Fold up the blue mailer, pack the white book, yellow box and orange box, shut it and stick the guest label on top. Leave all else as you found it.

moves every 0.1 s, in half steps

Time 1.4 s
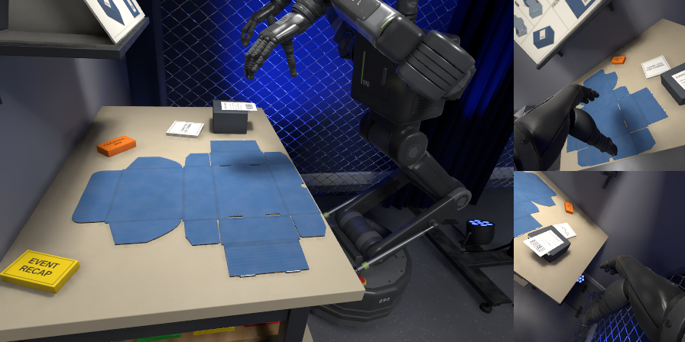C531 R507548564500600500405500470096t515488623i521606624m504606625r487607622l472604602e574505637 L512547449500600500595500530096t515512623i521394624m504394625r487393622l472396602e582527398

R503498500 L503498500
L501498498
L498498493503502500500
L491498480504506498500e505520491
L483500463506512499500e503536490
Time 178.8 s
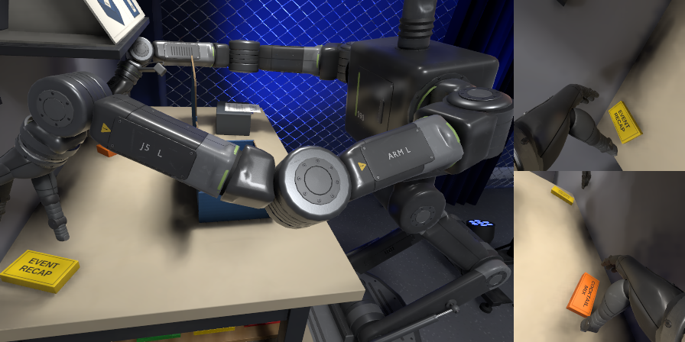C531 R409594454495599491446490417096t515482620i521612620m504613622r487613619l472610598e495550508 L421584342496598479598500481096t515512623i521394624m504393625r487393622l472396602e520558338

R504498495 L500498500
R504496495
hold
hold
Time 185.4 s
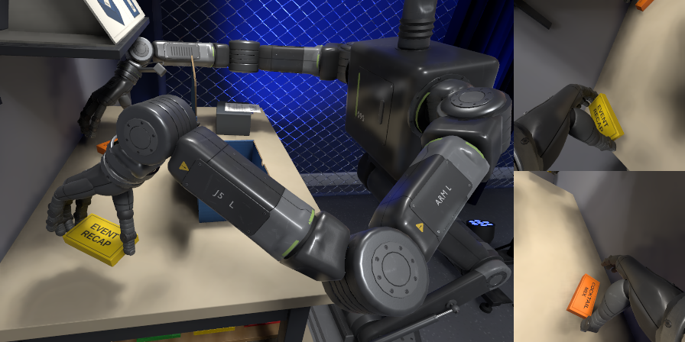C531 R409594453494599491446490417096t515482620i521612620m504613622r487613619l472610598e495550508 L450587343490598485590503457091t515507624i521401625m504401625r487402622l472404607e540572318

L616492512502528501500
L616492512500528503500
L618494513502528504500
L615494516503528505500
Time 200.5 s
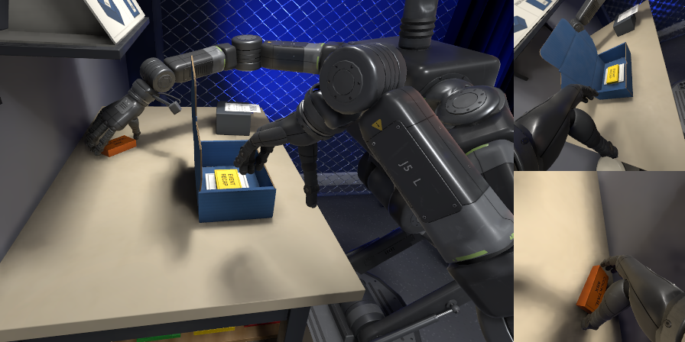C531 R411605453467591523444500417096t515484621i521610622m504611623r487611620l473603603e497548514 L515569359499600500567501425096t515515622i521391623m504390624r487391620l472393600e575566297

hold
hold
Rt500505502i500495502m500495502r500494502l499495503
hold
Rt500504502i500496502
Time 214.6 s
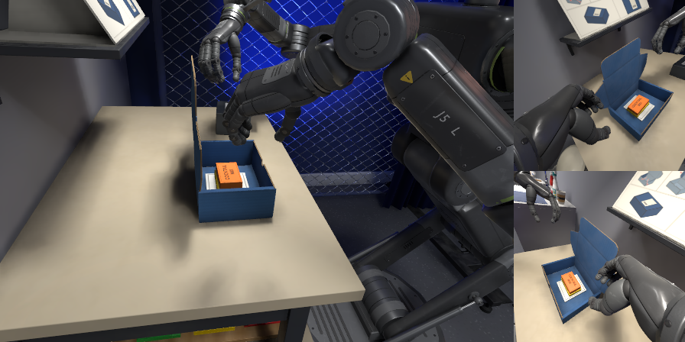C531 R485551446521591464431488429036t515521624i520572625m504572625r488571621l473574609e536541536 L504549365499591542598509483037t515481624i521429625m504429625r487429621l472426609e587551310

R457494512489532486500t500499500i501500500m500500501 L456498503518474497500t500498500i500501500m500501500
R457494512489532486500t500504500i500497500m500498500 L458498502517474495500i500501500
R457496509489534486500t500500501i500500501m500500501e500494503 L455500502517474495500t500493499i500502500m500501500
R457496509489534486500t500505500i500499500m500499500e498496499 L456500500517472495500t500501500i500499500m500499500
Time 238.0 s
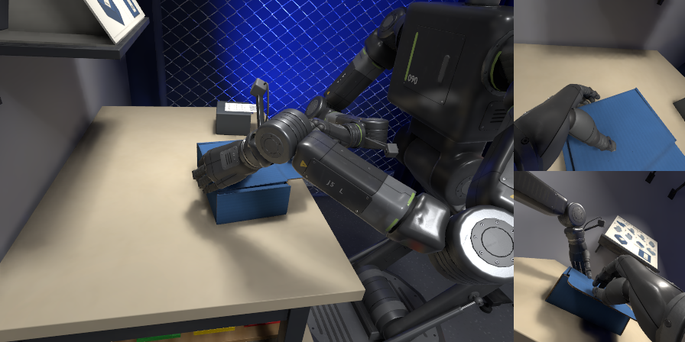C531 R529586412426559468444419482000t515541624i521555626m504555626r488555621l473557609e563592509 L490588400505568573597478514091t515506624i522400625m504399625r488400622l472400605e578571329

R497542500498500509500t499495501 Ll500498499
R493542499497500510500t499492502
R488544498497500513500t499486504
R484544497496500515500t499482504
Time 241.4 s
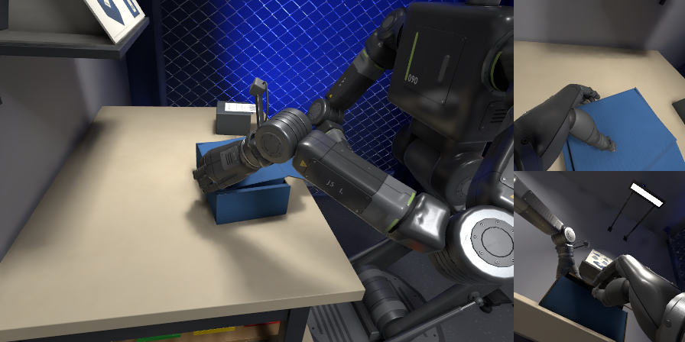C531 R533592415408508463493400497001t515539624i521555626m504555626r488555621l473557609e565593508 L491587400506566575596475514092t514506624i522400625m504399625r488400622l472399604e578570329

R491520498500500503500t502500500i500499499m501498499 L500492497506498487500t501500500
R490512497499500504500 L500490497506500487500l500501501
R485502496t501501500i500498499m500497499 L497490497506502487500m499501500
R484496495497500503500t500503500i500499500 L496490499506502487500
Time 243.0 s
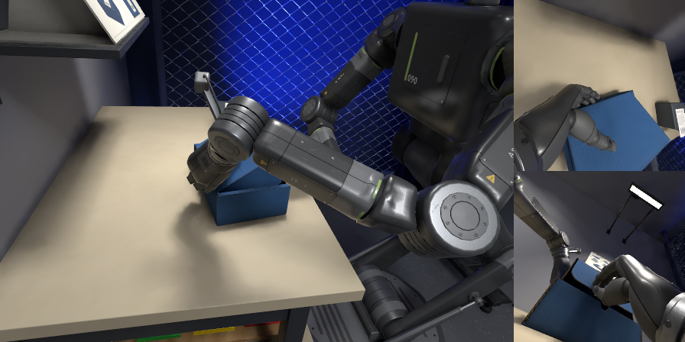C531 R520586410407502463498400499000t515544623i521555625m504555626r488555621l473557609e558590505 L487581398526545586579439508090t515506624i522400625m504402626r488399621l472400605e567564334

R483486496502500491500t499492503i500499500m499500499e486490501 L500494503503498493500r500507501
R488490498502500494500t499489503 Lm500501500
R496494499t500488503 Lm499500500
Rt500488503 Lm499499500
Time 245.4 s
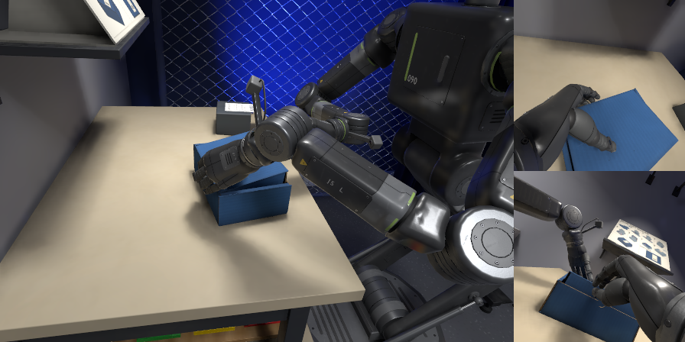C531 R524582413432559456444420478002t515540624i521554625m504559626r487556622l473557609e554584517 L490587399503566575595475519092t515507624i522400625m504400626r487401622l472401605e579571329

R512492504503500493500m500495498 L506508505494498513500
L505508504496498512500
L505508504497500510500t498498500l500498499
L505508504497500510500e513504493
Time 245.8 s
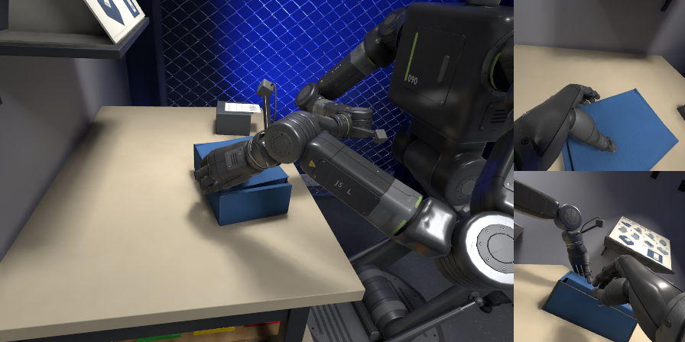C531 R525582413434561456443421478000t515540624i521554625m504555625r487555622l473557609e554584517 L491588399498568573596482520092t515507624i522400625m504400626r487400621l472400605e580572328

L506508502496500512500
L506508502497498513500
R502500501 L505510504497498513500l499500500
L503508503498500512500
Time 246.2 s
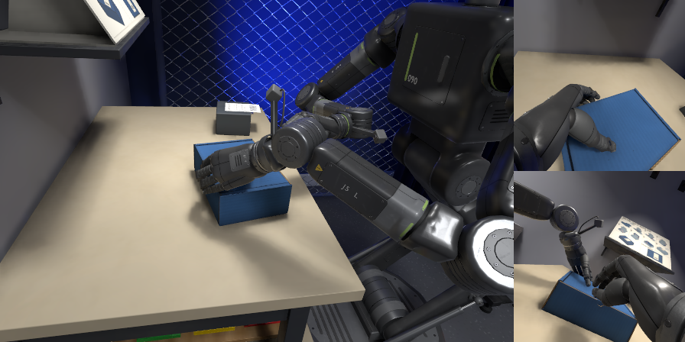C531 R525582413434561456443421478000t515540624i521554625m504555625r488555622l473557609e554584517 L491589399492569572597490520092t514507624i522400625m504400626r487400621l473398604e583573327

Ll499501501
Lt499497501
hold
Ll499501501
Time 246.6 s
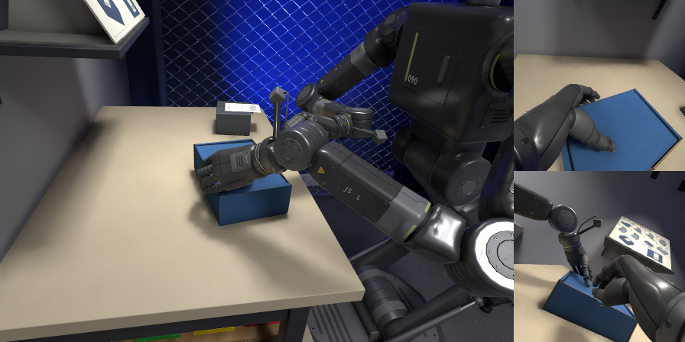C531 R525582413434561456443421478000t515540624i521554625m504555625r488555622l473557609e554584517 L491589399491569572598493520092t515507624i522400625m504400626r487400621l472399604e584574327

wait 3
Lt497497500
R500498503
hold
hold
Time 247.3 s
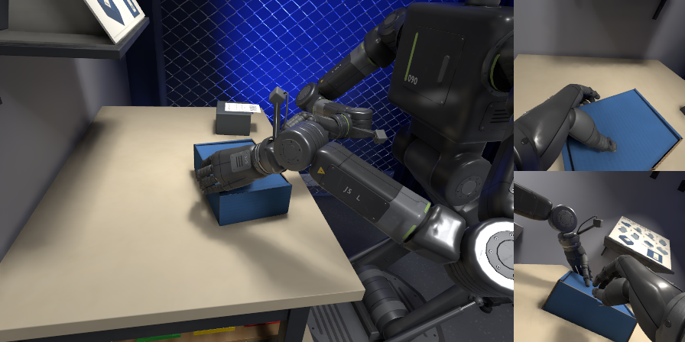C531 R525582413434561456443421478000t515540624i521554625m504555625r488555622l473557609e555584517 L491589399491569572598493520092t516507624i522400625m504400626r487400621l472400605e584574327

Lt497496501
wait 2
L500504503
L497504500 B498500500
L492504501 B495500500
L487504500t496495501 B492500500
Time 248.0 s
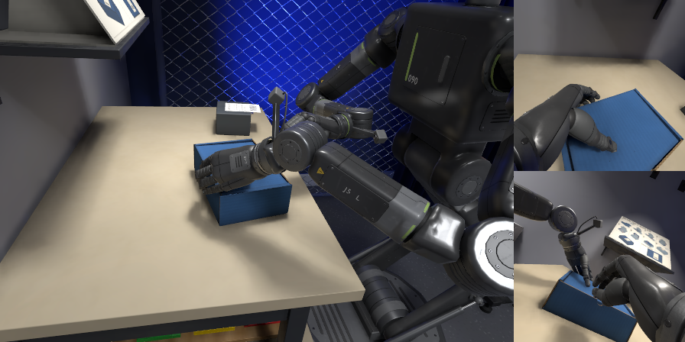C531 R525582413434561456443421478000t515540624i521554625m504555625r488555622l473557609e555584517 L491589399491569572598492520093t516508624i522400625m504400626r487400621l472401605e584573328

L484504500 B490500500
L480504499 B488500500
L477504497t496495500 B487500500
L474504497l499499499 B486500500
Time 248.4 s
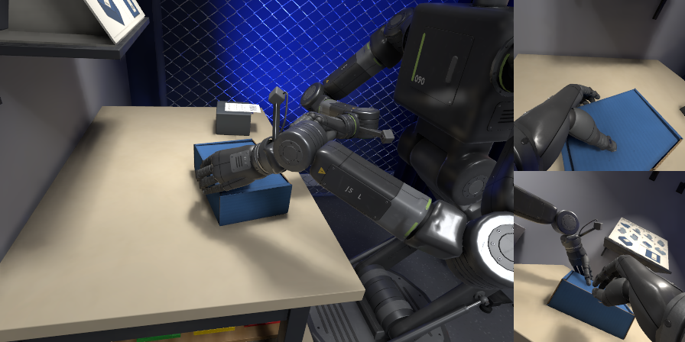C531 R530582414434561456443421478000t515540624i521554625m504555625r488555622l473557609e560584518 L491589399491569572598493520092t516507625i522400625m504400626r487400621l472400605e586573330

L471504497t496495500 B485500500
L471504497 B484500500
L473504496 B484500500
L473504496499498502500t495495501 B484500500
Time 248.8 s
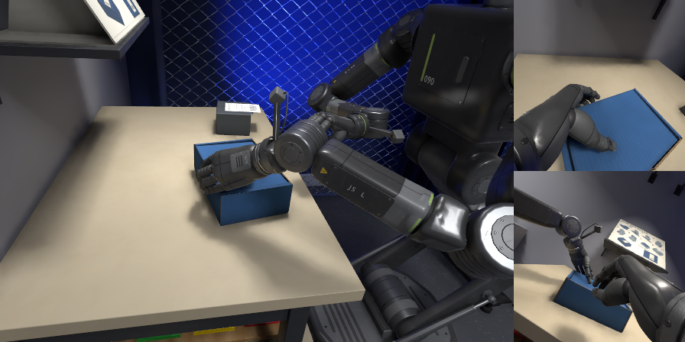C531 R537582415434561456443421478000t515540624i521554625m504555625r488555622l473557609e566584519 L491589400491569572598492520091t516506624i522400625m504400626r487400621l472401605e588571333

L473504496 B485500500
R500498500 L474504497l500497498 B487500500
L477504497 B488500500
L481506498 B490500500
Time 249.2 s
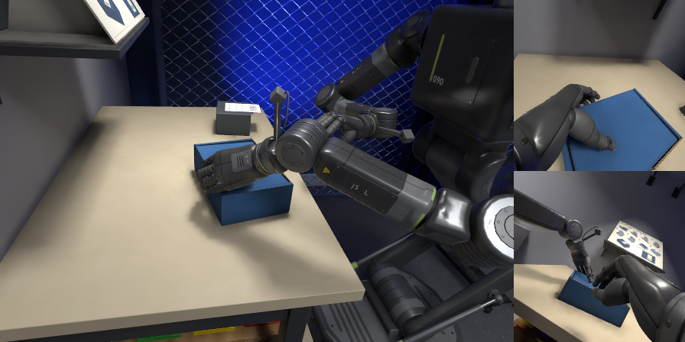C531 R543582417434561456443421478000t515540624i521554625m504555625r488555622l473557609e573584520 L491589400491569572598492520091t516506625i522400625m504400626r487400621l473401605e590570337

L486504499t495497500l499497498 B492500500
L492504501 B495500500
L494506501l499496498
Lt495498500
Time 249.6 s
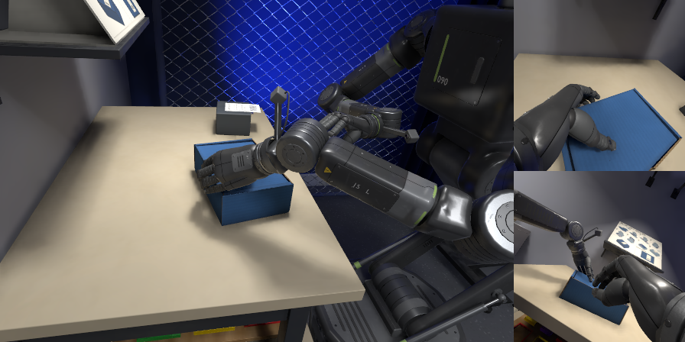C531 R545582417434561456443421478000t515540624i521554625m504555625r488555622l473557609e574584521 L492589400491569572598492520090t515505624i522400625m504400626r487400621l472400605e591570338

Ll499497498
Ll500501500
Ll500502501
hold
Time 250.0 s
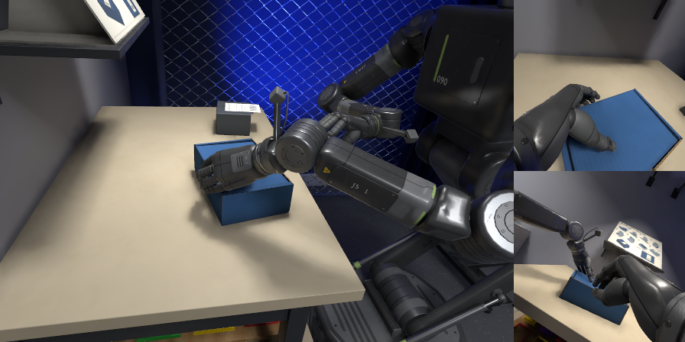C531 R545582417434561456443421478000t515540624i521554625m504555625r488555622l473557609e574584521 L491589400491569572598492520091t515507624i522400625m504400626r487400621l472401605e591570338

Lt494497501
hold
Ll500498499
hold
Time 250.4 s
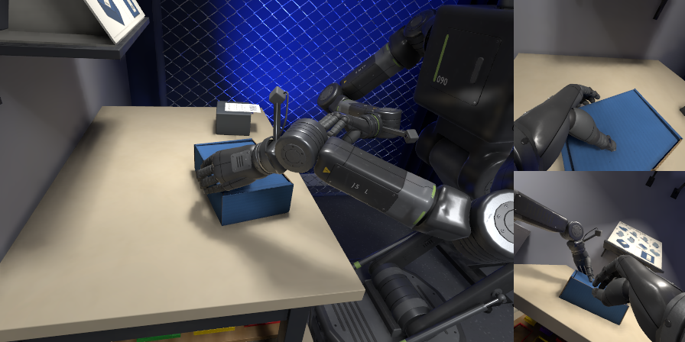C531 R545582417434561456443421478000t515540624i521554625m504555625r488555622l473557609e574584521 L491589400491569572598492520091t515506625i522400625m504400626r487400621l472400605e591570338

Ll500497499
R498498512500502500500t500496500i500504500m500504500r500504499l500504500 L500494500500500500500t497497500i499504500m500503500r500504500l500503502
R488500547500506503500t500490500i500510500m500509500r500508499l499509500 L497474497497504500500t499493500i499510501m500508500r500510500l500509504
R478502585502512504500t500485500i500515500m500513500r500509499l500514500e517470575 L495456493495506503500t501490499i500513500m500511499r500513500l500504502
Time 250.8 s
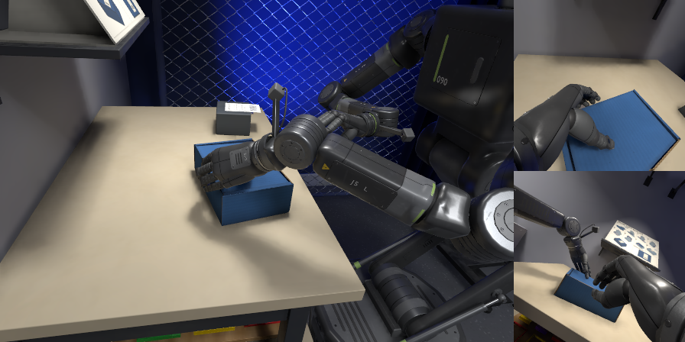C531 R543582423432560458443421479011t515534624i521560625m504560625r488560621l472562609e575583524 L491586399492569571598492519080t513501625i521406626m504405626r487406621l472405607e590569338

R473502607502516507500t500484500i500516500m500515500r500512500e521458592 L501452493489514507500t502491499i500512500m500511500r500513500l500504502
R472502608502516507500t500488500r500511501l501510500e525452590 L506464492485520506500t501491500i500510500m500512500r500513500l500506502
R470502607503516505500r500510501l500507500e528448587 L509476489479524506500t500489500i500511500m500512500r500512500l500510502
R471502605502516504500e531442582 L511482486478528508500t500488500i500512500m500512500r500512500l500510501
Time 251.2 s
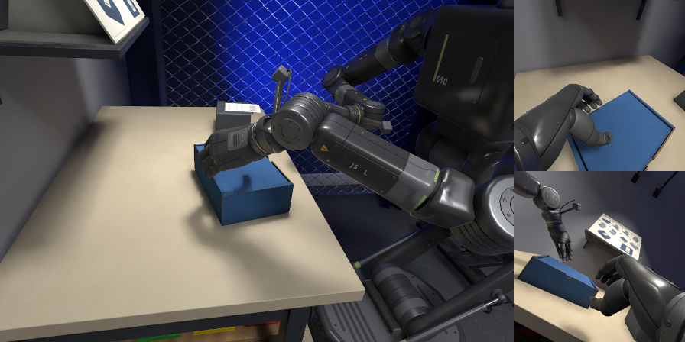C531 R536583445425558467444419484038t515520624i521573625m504573625r487573622l473575610e580573542 L492580397498577564600498505054t515489625i521421626m504420625r487422621l473413609e587563336

R471502605501516506500e532440575 L513486484478530508500t500490500i500512500m500512500r500507500l500511500
R471502605502516507500e534438569 L513486484478530508500t500490500i500505500m500505500r500505500l500512500
R471502605503516505500e533436560 L513486487477530507500t500492500i500504500m500505500r500503500l500506500
R471502605503516505500e533434555 L513486487477530507500t501497499i500504499l500506500
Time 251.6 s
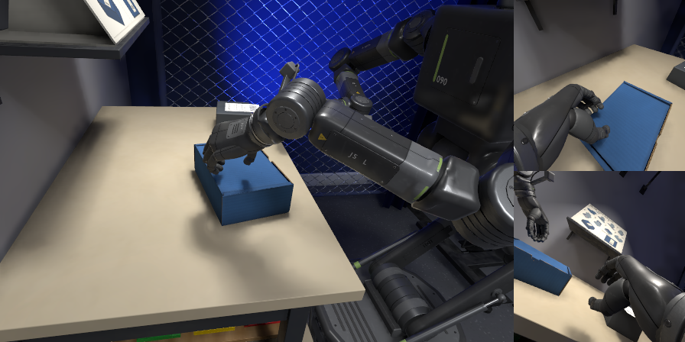C531 R529583471420555478446417489039t515520624i521573625m504573625r487574622l473576609e589556560 L495577393507588548598502481032t515477624i521430625m504429625r487429621l473425609e584557334

R471502605502516507500e531434548 L514486486477530507500t501489497i500509498m500506499
R471502605502516507500 L514488486478530508500t500499500i500501500m500501500
R470502604503516505500 L513484484478530508500t500493499i500502500m500501499
R471502603502516504500 L513486484477530507500t500504501i500496501m500499500
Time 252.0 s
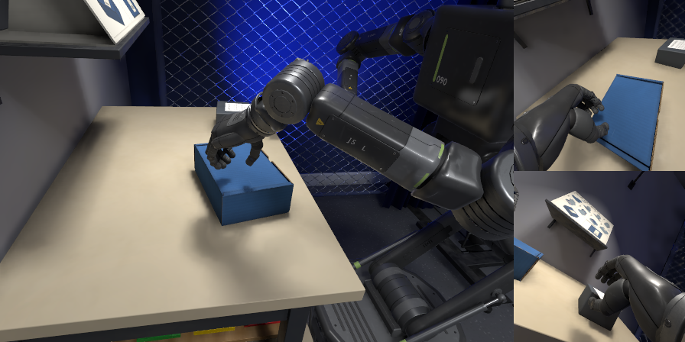C531 R522584493416552488448415494039t515520624i521573625m504573625r487574622l473576609e595544567 L497575390511595531592502460025t515472623i521434625m504431625r487429621l473428609e582552334

R471502605502516504500 L513486484477532507500
R475500595502514507500 L513486487478530508500t500504501
R485500557502510504500 L511484486478530508500
R496500517 L513486484477530507500i500499500
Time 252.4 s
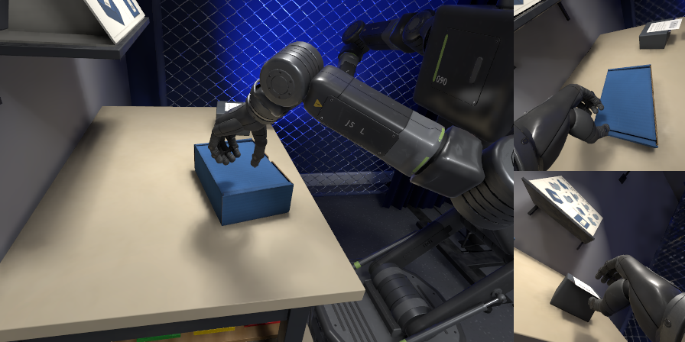C531 R519585506414550493450413497039t515520624i521573625m504573625r487574622l473576609e598538570 L499573387511598515582500443030t515476624i521431625m504431625r487429621l473428609e581549334

R501498498 L513486484477530507500
L511488486479528506500
L508490491
L505496497497506500500
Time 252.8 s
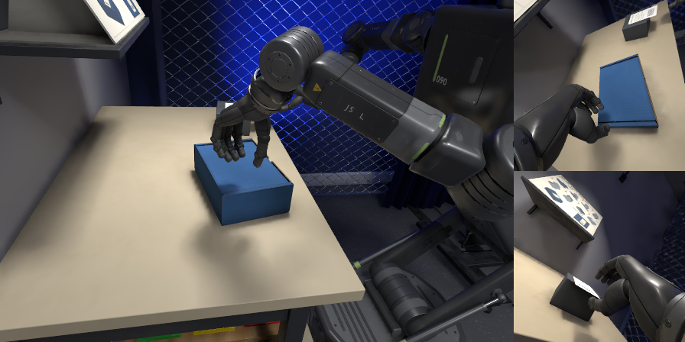C531 R519585506414550494450413497039t515520624i521573625m504573625r487574622l473576609e598538570 L501571384509600502572495431030t515476624i521431625m504431625r487429621l473428609e579545334

hold
L501498498500500500500
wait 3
R503498497
L503498497
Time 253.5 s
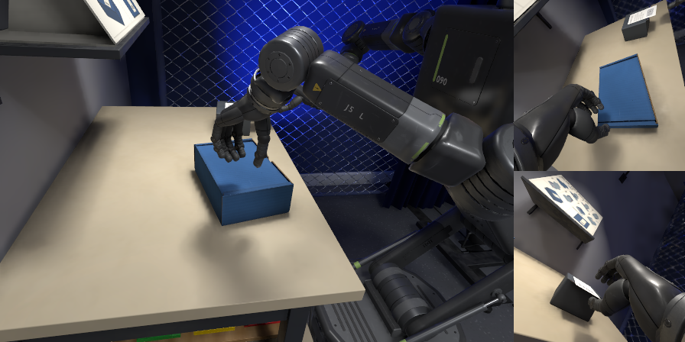C531 R519585506414550494450413497039t515520624i521573625m504573625r487574622l473576609e598538569 L501571384509600502572495431030t515476624i521430625m504431625r487429621l473428609e579545334

R503498497
hold
L501498498
Rt500501500r500499500l500501500
R486506499t500505500i500496500m500495500r500494500l500496500
R458518497
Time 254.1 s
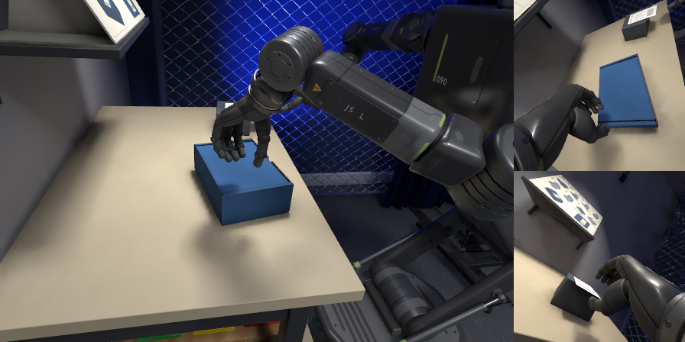C531 R518585506414550494450413497037t515521624i521573625m504573625r487573622l472576610e597539569 L501571384509600502572495431030t515476624i521430625m504431625r487429621l473428609e579545334

R444524496t500505500i500496500
R448518497t500501500i499500500m501500500l500497500
R468508498t501506499i500497500m500499500
R488500498t500501500i500498500
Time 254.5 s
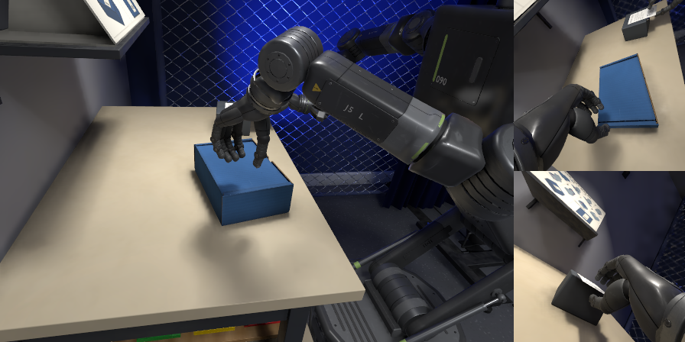C531 R507590505414550494450413497027t515527624i521569625m504569625r488569622l472571610e594545566 L501572384509600502572495431030t515476624i521430625m504431625r487429621l473428609e579545334

Rt500505499i500497500m500498500
Rt501512497i500494498m500496499
Rt500502500i500499500m500499500
Rt500498501i500499500m500498500r500496500l500496500
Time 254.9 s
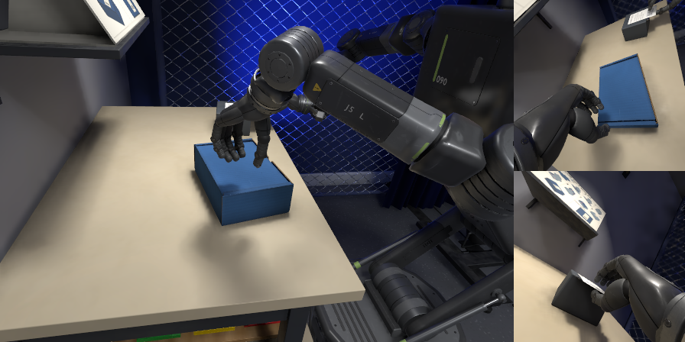C531 R507590505414550494450413497017t516533623i521565624m504566625r488568622l472571610e594545566 L501571384509600502572495431030t515476624i521430625m504431625r487429621l473428609e579545334

Rt499497502i500499501m500496501r500494500l500495500
Rl500495500
Rt500503500i500497500m500495500r500494500l500494500
Rt500504500i500496500m500495500r500494500l500494500
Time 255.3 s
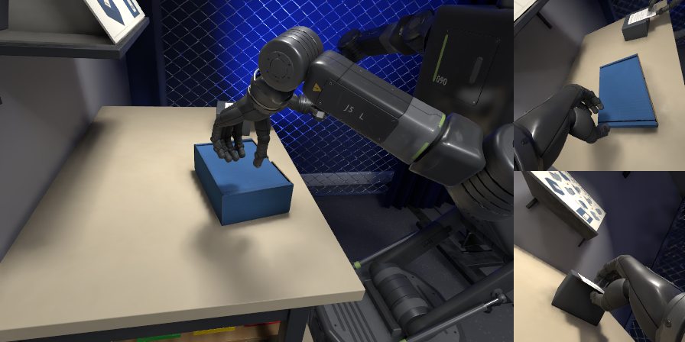C531 R507590505414550494450413497016t515531624i521563625m504562625r488562622l472565610e594545566 L501571384509600502572495431030t515476624i521430625m504431625r487429621l473428609e579545334

Rm500495500r500494500l500494500
Rt500503500i500496500m500495500r500494500l500494500
Rt500503500i500496500m500495500r500494500l500494500
Rt500503500i500496500m500495500r500494499l500494500
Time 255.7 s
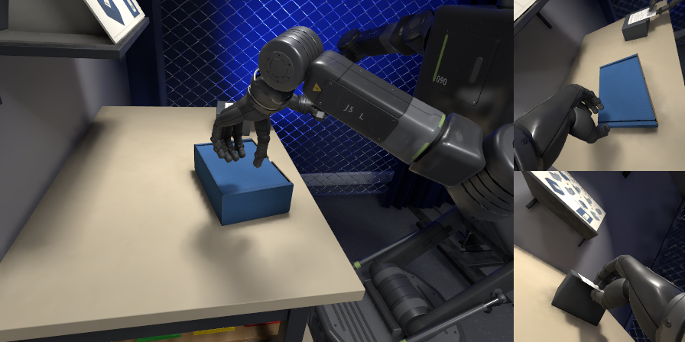C531 R507590505414550494450413497007t515535624i521559625m504556625r487555622l472557610e594545566 L501571384509600502572495431030t515476624i521430625m504431625r487429621l473428609e579545334

Rt500504500i500496500m500495500
Rt500504500i500496500m500499499
Rt500505500i500496500m500500499r500499500
Rt500501500i500496500
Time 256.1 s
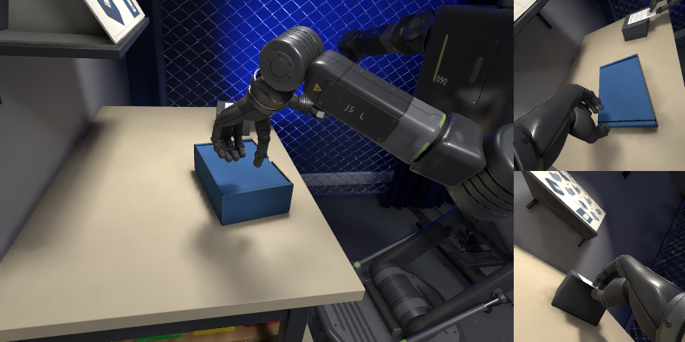C531 R508589505414550494450413497003t515537625i521554625m504555626r487552622l472553610e594544567 L501571384509600502572495431030t515476624i521430625m504431625r487429621l473428609e579545334

Rt500504499i500499500m500497499l500497500
Rt501508497i500498499m501495499r500498499
Rt501513496i500496498
Rt501512496r501498499
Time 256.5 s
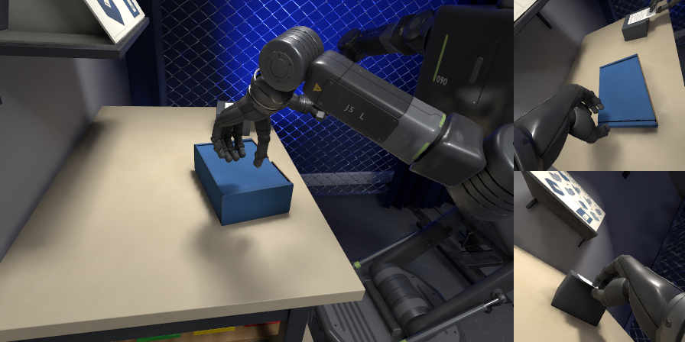C531 R507589505413550494450413497000t515539624i521554625m504554626r487552622l472550610e594544567 L501571384509600502572495431030t515476624i521430625m504431625r487429621l473428609e579545334

Ri499495498m500495498r501497499
R501500498
R508496499t500509497
R516488500
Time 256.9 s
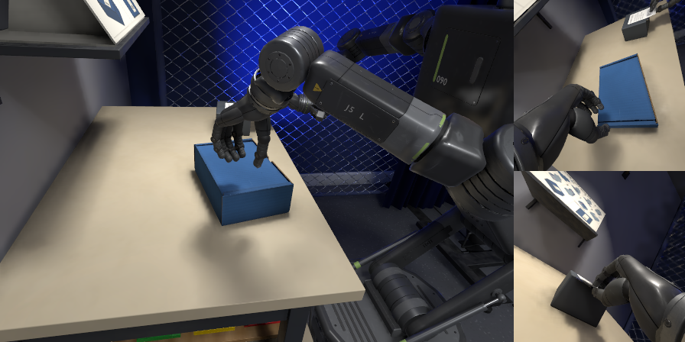C531 R508589505413550494451413496000t515540624i521553625m504554626r488552622l472550610e594544567 L501572384509600502572495431030t515476624i521430625m504431625r487429621l473428609e579545334

R524480502i500494498m500494498l500499500
R530470501
R527460501
R523452500
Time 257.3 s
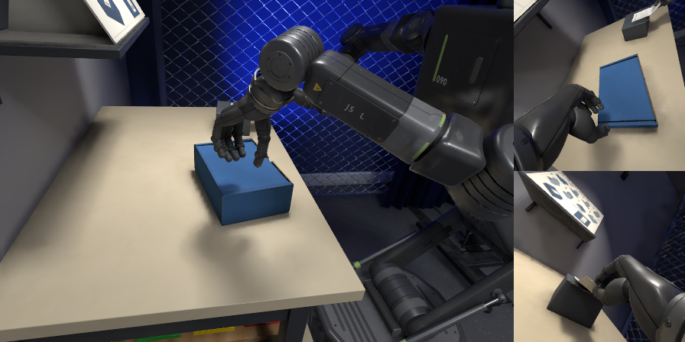C531 R513583506414550494450413497000t515541624i521553625m504551626r488549621l472549610e597537569 L501571384509600502572495431030t515476624i521430625m504431625r487429621l473428609e579545334

R521442499
R521432499
R521422499502498501500
R520424498
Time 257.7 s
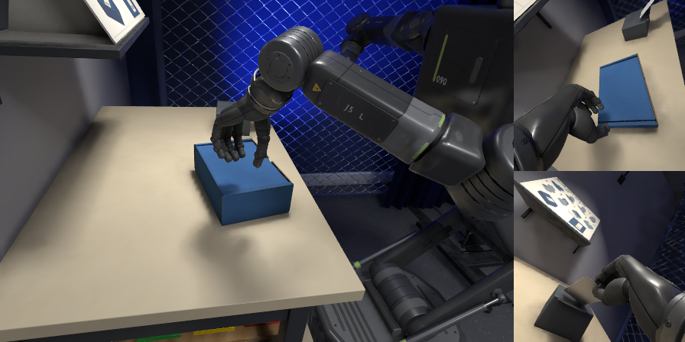C531 R516571506414550494450413496000t515541624i521553625m504551626r488549621l472549610e601530572 L501571384509600502572495431030t515476624i521430625m504431625r487429621l473428609e579545334

R513450497
hold
hold
R500498500
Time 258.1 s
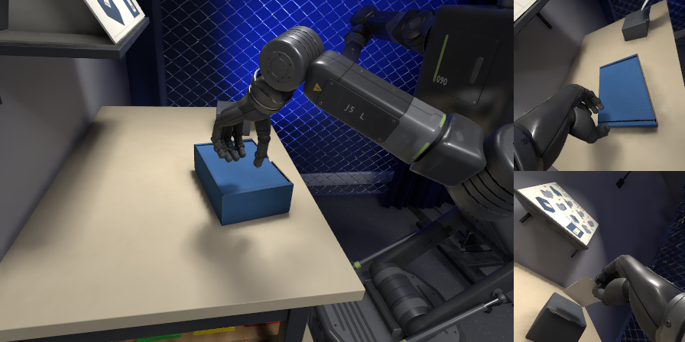C531 R518565506414550494450413496000t515541624i521553625m504551626r488549621l472549610e603525572 L501571384509600502572495431030t515476624i521430625m504431625r487429621l473428609e579545334

hold
R499498489
R486498453500496503500
R470500416502492504500
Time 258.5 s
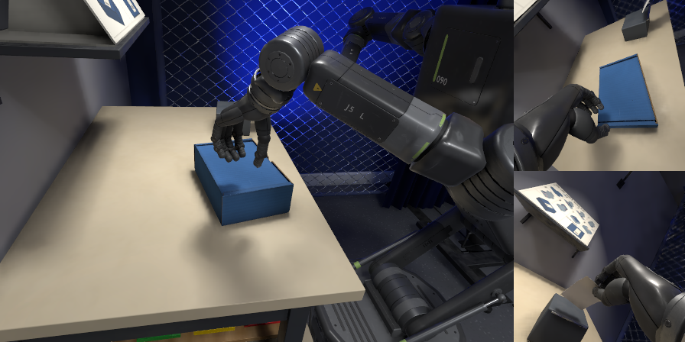C531 R517565503413549493451413495000t515541624i521553625m504551626r488549621l472549610e600529572 L501571384509600502572495431030t515476624i521430625m504431625r487429621l473428609e579545334

R462500397503488505500e435588466
R462498395503488505500e431580458
R463498393503488505500e429576448
R465500394502488504500e433572443
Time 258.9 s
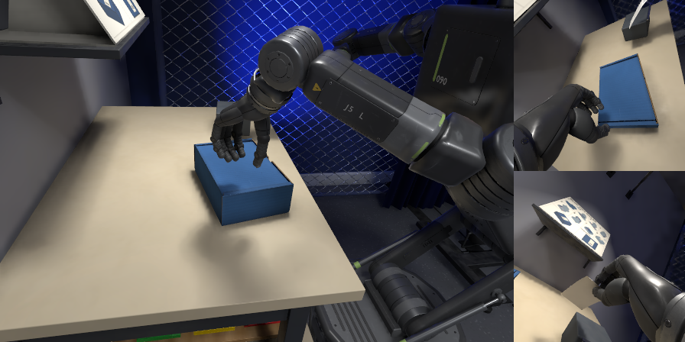C531 R507565478412546486455411489000t515541624i521553625m504551626r488549621l472549610e583550560 L501572384509600502572495431030t515476624i521430625m504431625r487429621l473428609e579545334

R466500396501486506500e437564438
R465498397501486506500e440554434
R465498397502488507500e441548429
R465498397503488505500e444542426
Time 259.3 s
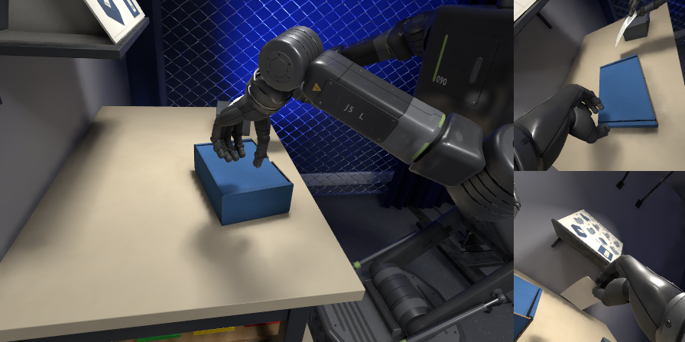C531 R500565460412543479459410485000t515541624i521553625m504551626r488549621l472549610e574558549 L501571384509600502572495431030t515476624i521430625m504431625r487429621l473428609e579545334

R470500396502488504500e446536423
R478500397502490504500e452532420
R493502397502492504500e459530418
R508502398500494503500e467532417
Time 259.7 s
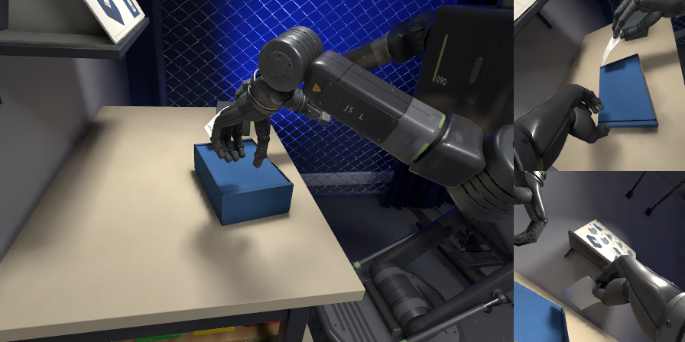C531 R495566438413541474463409481000t515541624i521553625m504551626r488549621l472549610e564565533 L501571384509600502572495431030t515476624i521430625m504431625r487429621l473428609e579545333

R524506406e476532419
R531512417e486532425
R532522435e497530441
R524530458t501508497i499494497m501498498e504526460 L499500507
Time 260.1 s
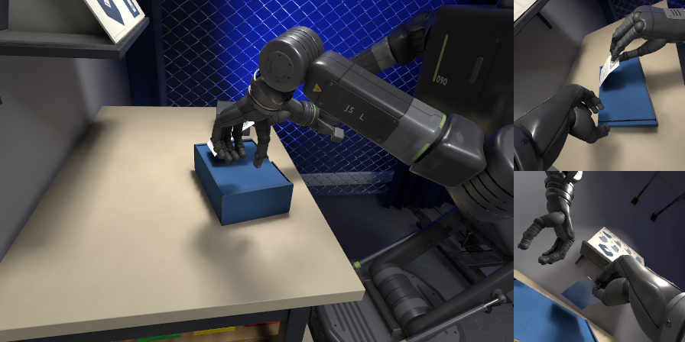C531 R500569420413541473464409480000t515541624i521553625m504551626r488549621l472549610e560572517 L501571384509600502572495431030t515476624i521430625m504431625r487429621l473428609e579545333

R517534483e508518481 L492506529
R511530499 L486510553
R512530507501500498500 L483514566
R514528508501500496500 L482514567499498502500
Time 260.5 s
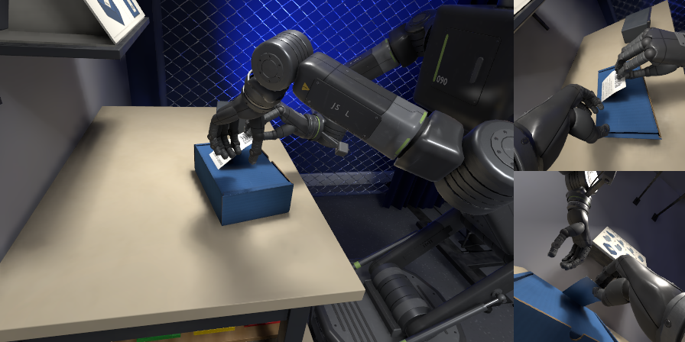C531 R503577418413542473463409480000t515541623i520553625m504552625r488549621l472549610e563576515 L498574394509600502572495431030t515476624i521430625m504431625r487429621l473428609e574546341

R515526507501500496500 L481514565
R513526506501500496500 L481514565
R513526506502500494500 L483514563
R511520506503500493500 L483512559
